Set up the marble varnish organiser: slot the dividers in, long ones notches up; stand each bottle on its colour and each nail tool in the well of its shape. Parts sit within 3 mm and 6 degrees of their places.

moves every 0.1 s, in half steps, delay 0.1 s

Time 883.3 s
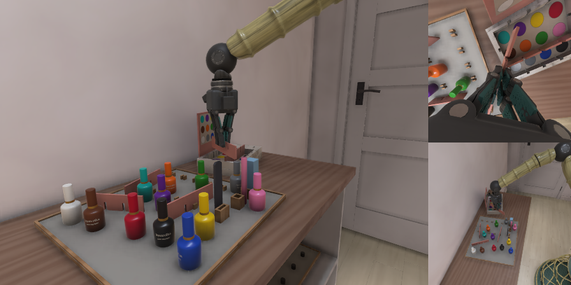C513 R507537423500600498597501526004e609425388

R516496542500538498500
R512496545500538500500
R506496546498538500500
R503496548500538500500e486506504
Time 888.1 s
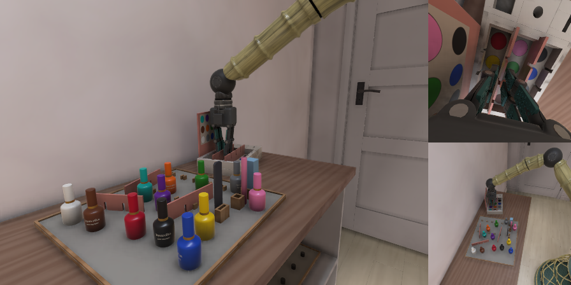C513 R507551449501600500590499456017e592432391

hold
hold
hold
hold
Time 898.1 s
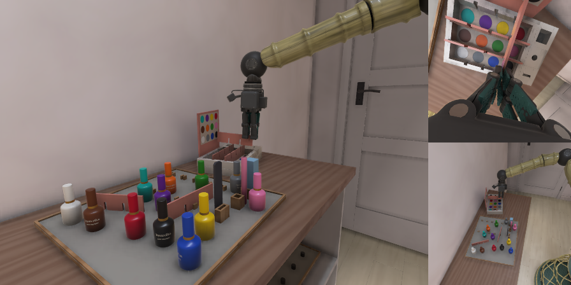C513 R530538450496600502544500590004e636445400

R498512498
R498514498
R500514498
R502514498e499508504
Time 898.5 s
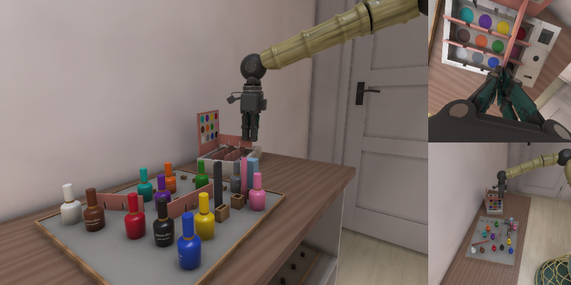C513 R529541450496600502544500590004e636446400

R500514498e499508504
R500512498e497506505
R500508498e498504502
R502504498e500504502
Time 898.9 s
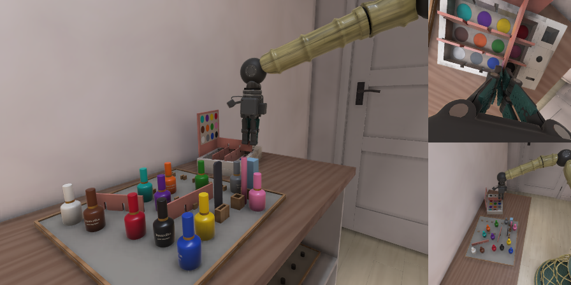C513 R530544450496600502544500590004e635447401

R504502497e500502500
R502500498499500496500e494500501
R498500498499500494500
R496502501497500494500
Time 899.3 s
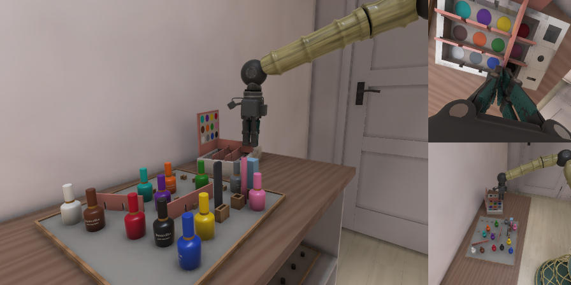C513 R530545450498600502544499590004e634447401

R498504500497500494500
R498508498
R498514498
R500516498
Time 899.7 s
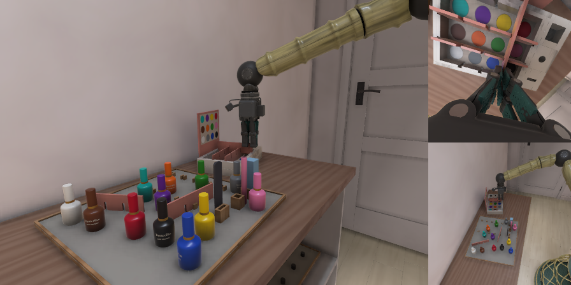C513 R529546450501600501544499590004e631447401

R502514500
R500510500
R500506498
R500502498
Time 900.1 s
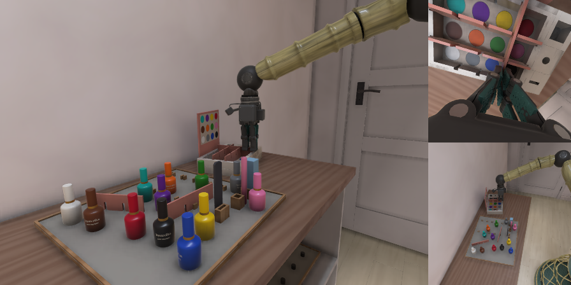C513 R529549450501600500544499590004e630448402

R500500498
hold
hold
R500498498500500500511
hold
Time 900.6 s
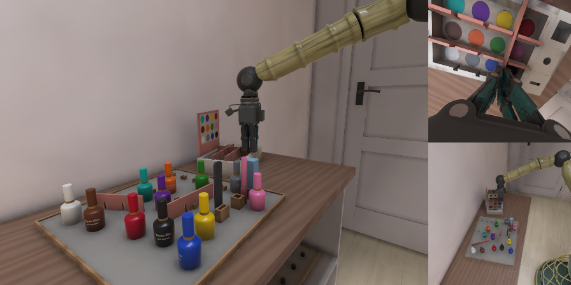C513 R529550450501600500544499590005e630448402

hold
hold
hold
hold
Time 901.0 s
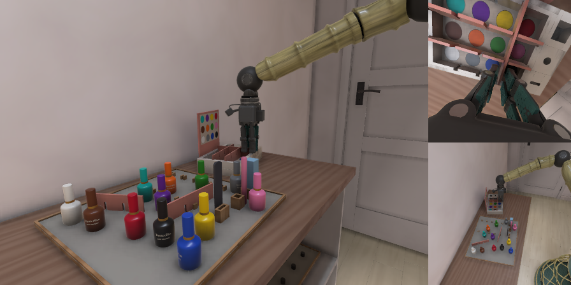C513 R529550450501600500544499590017e630448402

hold
hold
hold
hold
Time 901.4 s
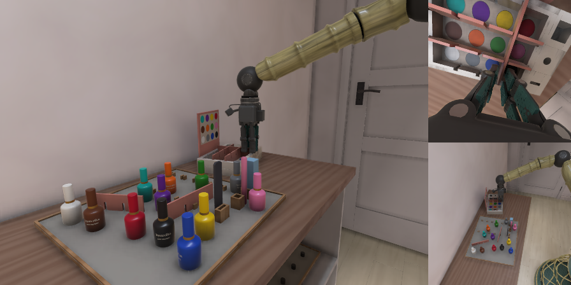C513 R529550450501600500544499590017e631448402

hold
R500488498
R500476498
R494464489500496500500
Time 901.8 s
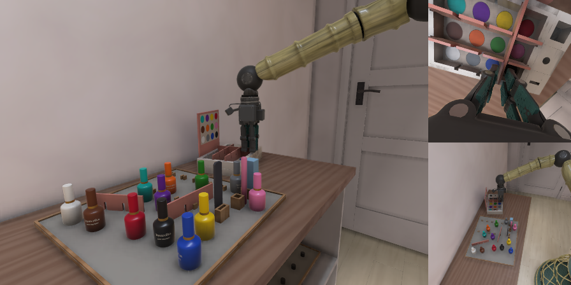C513 R529548450501600500544499590017e631447401

R488460475500490500503e507488493
R478466455500478500500e503488494
R469476436500470500500e495488495
R463482424500466500500e489486493
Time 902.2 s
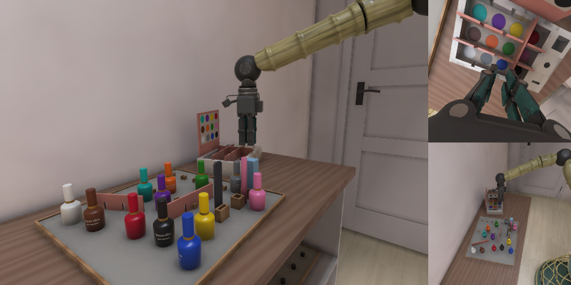C513 R524540439501600500528499596020e631444400

R463484420500464500500e485486494
R463486420500462500500e481486495
R463488422498462500500e479486495
R463490422498464500500e477488495
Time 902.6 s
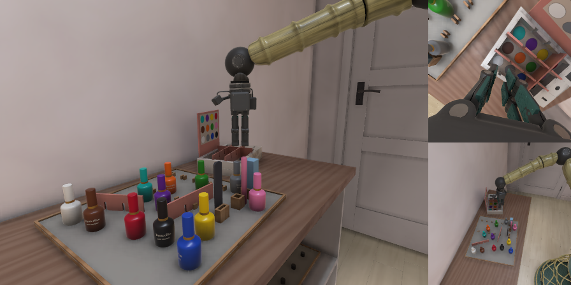C513 R517538425501600501503499600020e627440398

R463488422500464500500e475488493
R463488422500464500500e473488494
R463488422498464500500e471488494
R463488422498464500500e469486492
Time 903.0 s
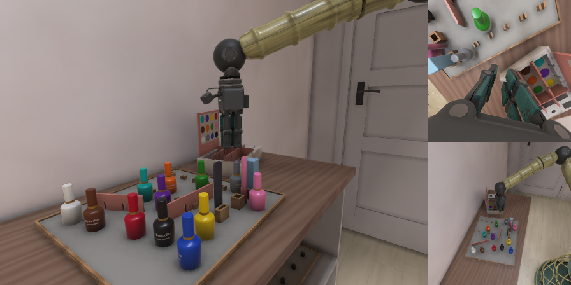C513 R508535408501600501476500597020e621437397

R463490422498464500500e467488493
R463488422500464500500e464488491
R463488422500462500500
R463488424498464500500
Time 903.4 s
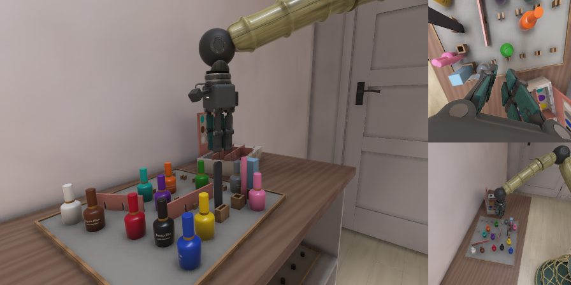C513 R500533392501600501450500587020e613434395

R463490422498464500500
R465494424498464500500e458492492
R466496430498466502500e461496493
R474506445498474502500e465498493
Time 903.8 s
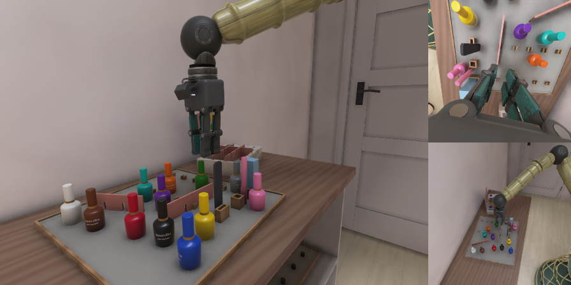C513 R492532376501600500429500571020e603431392

R482514460500482500500e471502496
R489520479500490500500
R495518493
R500512500
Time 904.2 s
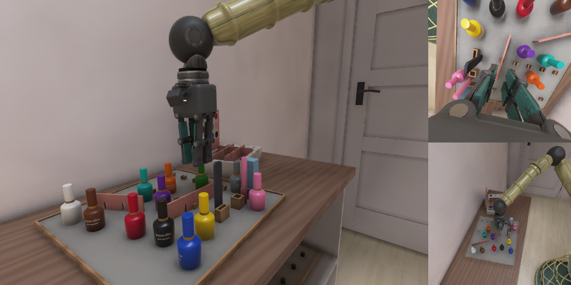C513 R489536370501600500423500564020e598432392

hold
hold
hold
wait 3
R500514500
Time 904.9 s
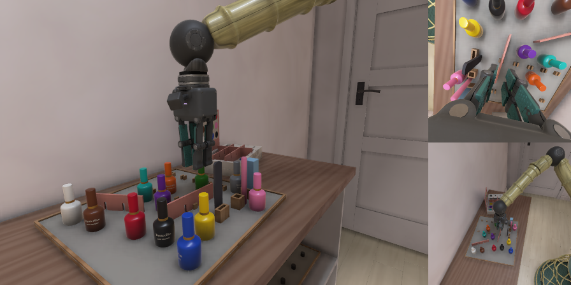C513 R489536371500600500423500564020e598432392

R500530500
R500550500
R500560500e479522509
R500556498e481522511
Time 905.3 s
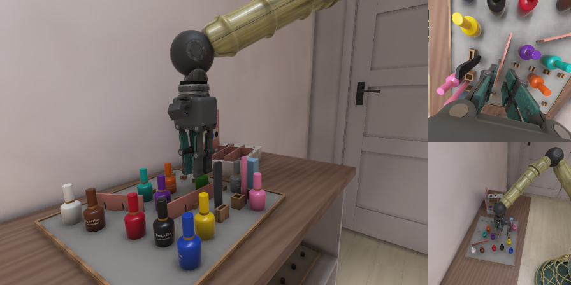C513 R489544371501600500423500564020e595435393

R502546498
R502532498
R500522500
R500510500
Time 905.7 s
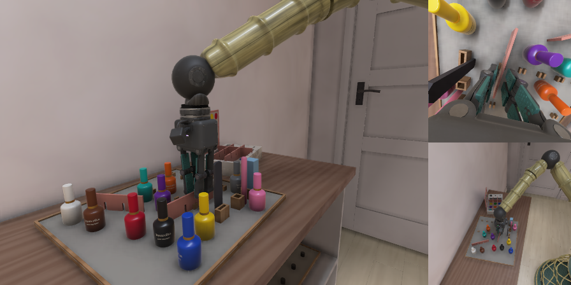C513 R490553371501600500423500564020e592437394

hold
R500498498
R500498498500500500480
hold
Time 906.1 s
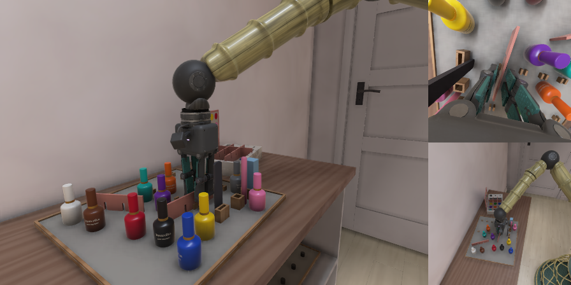C513 R490554371500600500423500564020e592437394

hold
hold
hold
hold
R500488500
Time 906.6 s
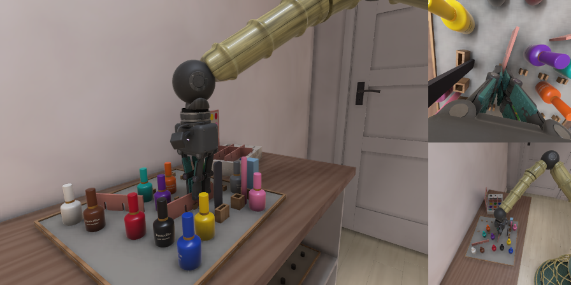C513 R490554371501600500423500564004e592437394

R500472500
R500448502500502500500
R503428508500504500500e532482496
R507422521500512500500e542484498
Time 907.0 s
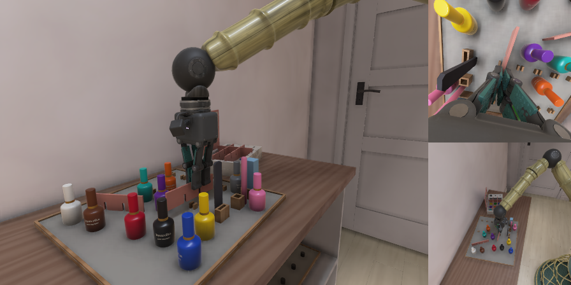C513 R490542372500600500425500566004e596434393

R513428537500520500500e544486498
R517448550500526500500
R520464556500528500500
R520480560502530500500
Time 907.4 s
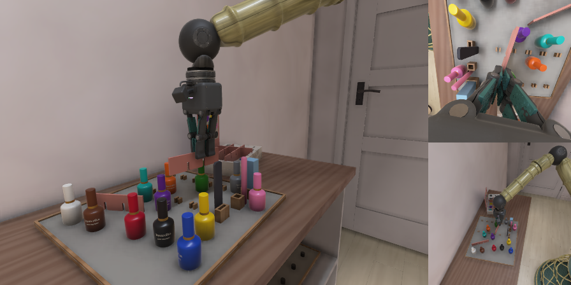C513 R493532382500600500437500578004e606432393

R521490564502534500500e531502506
R523494565502536500500e532510510
R525496567500536502500e531508508
R524496569500536502500e531504504
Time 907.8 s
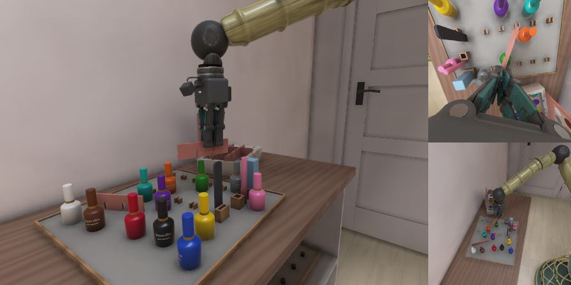C513 R499531396499600500459500591004e613433395

R523496567502536502500e527506504
R523496567502536500500e525506505
R524496569500536500500
R524496569500536502500
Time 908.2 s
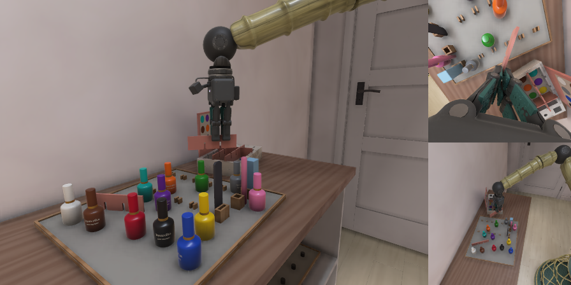C513 R504530411498600501486499599004e619435396

R526498569500536502500
R525496567500536502500e519508503
R523496567502536500500e515508504
R524498569502536500500e513508504
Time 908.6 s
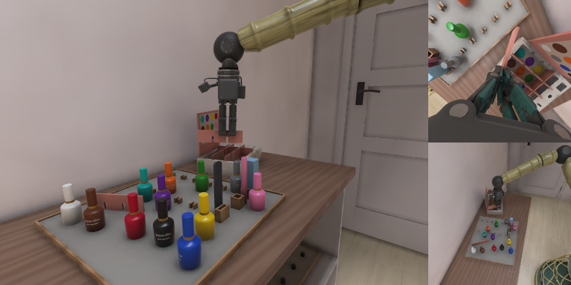C513 R510529426497600501513499599004e623437396

R523500567500536502500
R525508565500534502500
R522516559500530502500
R514528544500524500500
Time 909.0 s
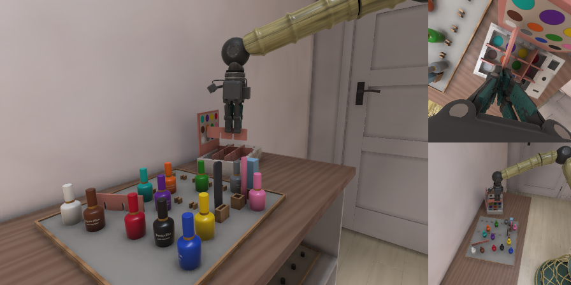C513 R515531440496600501537500593004e625439398

R508536527500516500500e495516509
R504534514502508500500e497516508
R503524504
hold
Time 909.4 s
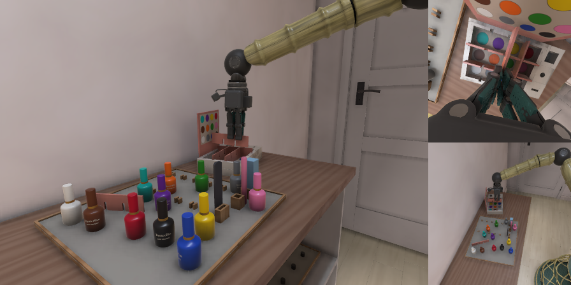C513 R517539444497600502544500590004e624442399

hold
R500498498
hold
hold
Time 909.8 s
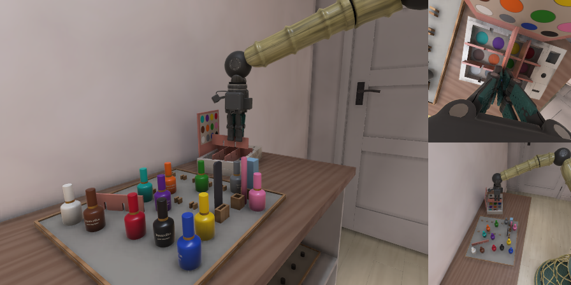C513 R517539444497600502544500590004e624442399

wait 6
R500504498
R502510498
R502514498
R500514498
